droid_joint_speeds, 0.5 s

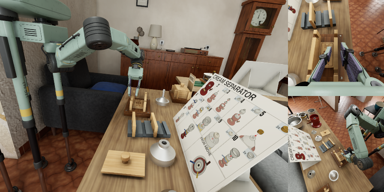R joints 41 116 -96 118 -81 112 162, 630 -19 96, 0 -64 -76, -100 0 0, 26. Torso joints 541. Base. Camera 692 -746 368, 0 93 -37, 99 4 10

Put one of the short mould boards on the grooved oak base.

[0.45, 0.03, 0.22, 0.04, -0.11, -0.05, -0.44, 0.78, 0.001, 0.000, 0.000, 0.000]
